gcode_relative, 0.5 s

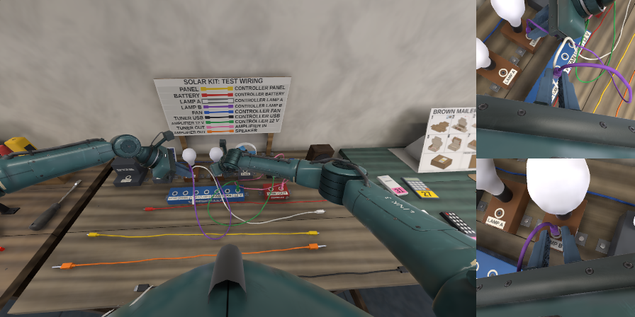R 616 62 59, 55 34 -76, 51 -86 -1, 19. L 513 158 152, 23 -60 -77, -94 -35 0, 10. Base. Camera 113 -4 570, 75 -3 -67, -5 -100 0

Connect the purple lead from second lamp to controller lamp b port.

T1 G91 G1 X-16.1 Y-19.7 Z60.5
T2 G91 G1 X-0.3 Y-26.3 Z-6.0 A0.0 B0.0 C0.0 S0.0
